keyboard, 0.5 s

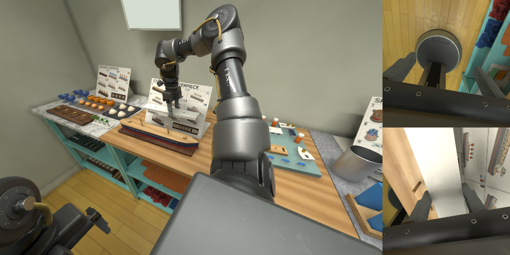R -94 329 619, 1 100 -1, 39 0 92, 58. L -228 363 51, 0 100 0, 45 0 89, 110. Base. Head -63 35. Camera 490, 0 58 81, 100 0 0

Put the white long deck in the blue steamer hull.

R> a23 r1 w15 x11
